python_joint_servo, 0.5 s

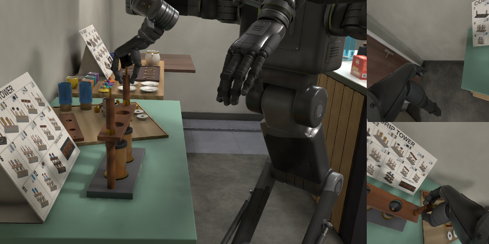R joints 93 65 -98 132 55 -104 119, 375 -321 257, 0 -1 -100, 58 -82 0, 17, tips 16 31 124, 25 63 126, 6 64 126, -10 43 56, -22 42 51. L joints 115 49 -110 109 71 -66 66, 511 200 344, 0 0 -100, -100 0 0, 96, tips 15 12 123, 21 -106 124, 4 -106 125, -13 -107 122, -28 -104 102. Torso joints 375. Base. Camera 1139 633 528, -70 -65 -31, -69 72 4
right.servo_j([1.622, 1.137, -1.718, 2.306, 0.961, -1.823, 2.079])
right.gripper.move(0.017)
right.move_thumb(0.016, 0.031, 0.124)
right.move_index(0.025, 0.063, 0.126)
right.move_middle(0.006, 0.064, 0.126)
right.move_ring(-0.010, 0.043, 0.056)
right.move_little(-0.022, 0.042, 0.051)
left.servo_j([1.999, 0.848, -1.913, 1.899, 1.244, -1.148, 1.149])
left.gripper.move(0.096)
left.move_thumb(0.015, 0.012, 0.123)
left.move_index(0.021, -0.106, 0.124)
left.move_middle(0.004, -0.106, 0.125)
left.move_ring(-0.013, -0.107, 0.122)
left.move_little(-0.028, -0.104, 0.102)
torso.move(0.375)
base.move(0.000, 0.000, 0.000)

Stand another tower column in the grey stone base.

right.servo_j([1.601, 1.492, -1.693, 2.340, 0.977, -1.107, 1.004])
right.gripper.move(0.028)
right.move_thumb(0.015, 0.026, 0.124)
right.move_index(0.023, 0.068, 0.125)
right.move_middle(0.006, 0.068, 0.126)
right.move_ring(-0.010, 0.041, 0.061)
right.move_little(-0.021, 0.039, 0.056)
left.servo_j([1.997, 0.847, -1.913, 1.897, 1.244, -1.147, 1.148])
